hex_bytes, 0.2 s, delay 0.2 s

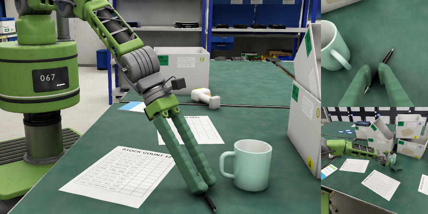R 98 392 740, 46 80 -38, -62 -1 -78, 17. Camera 418, 0 27 96, 100 0 0

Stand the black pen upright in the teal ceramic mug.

8037FF8018147FA7EAE80
